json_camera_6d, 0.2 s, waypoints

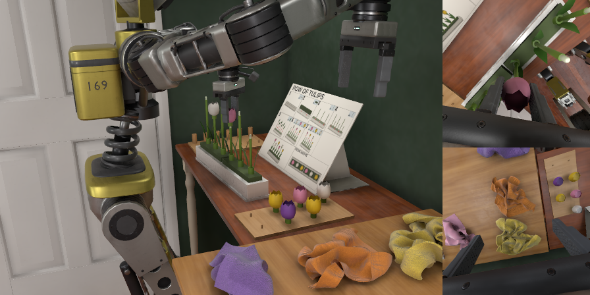R 271 -120 841, -4 96 28, -29 -28 91, 110. L 29 -96 1380, 4 95 31, -60 27 -75, 38. Base. Camera 546, -4 -95 -31
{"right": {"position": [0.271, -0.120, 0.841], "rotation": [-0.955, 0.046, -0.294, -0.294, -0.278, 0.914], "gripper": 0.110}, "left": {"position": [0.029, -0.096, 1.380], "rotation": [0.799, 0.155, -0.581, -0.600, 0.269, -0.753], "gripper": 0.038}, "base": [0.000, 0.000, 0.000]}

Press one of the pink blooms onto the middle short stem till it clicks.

{"right": {"position": [0.271, -0.120, 0.841], "rotation": [-0.955, 0.046, -0.293, -0.294, -0.278, 0.914], "gripper": 0.110}, "left": {"position": [0.029, -0.094, 1.381], "rotation": [0.798, 0.156, -0.582, -0.602, 0.269, -0.752], "gripper": 0.028}, "base": [0.000, 0.000, 0.000]}
